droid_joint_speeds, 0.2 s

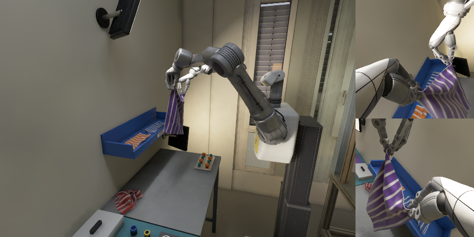R joints 131 72 -101 111 105 -53 42, 627 -150 615, 5 8 -100, 90 42 8, 0, tips 18 46 135, 26 57 136, 5 51 135, -11 52 131. L joints 143 56 -109 98 122 -40 25, 641 18 677, 15 -13 -98, -74 64 -20, 0, tips 18 -45 134, 25 -56 136, 7 -52 136, -11 -51 132. Torso joints 851. Base. Camera 216 1178 831, 31 -91 -28, -95 -32 -1

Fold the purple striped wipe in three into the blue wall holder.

[0.06, 0.13, -0.02, 0.01, -0.21, -0.06, -0.03, 1.00, 0.000, 0.000, 0.000, 0.000, 0.000, 0.000, 0.000, 0.000, 0.000, 0.000, 0.000, 0.000, 0.44, -0.26, -0.61, 0.27, -0.63, 0.41, 1.25, 1.00, 0.000, 0.000, 0.000, 0.000, 0.000, 0.000, 0.000, 0.000, 0.000, 0.000, 0.000, 0.000, 0.002, 0.000, 0.000, 0.00]
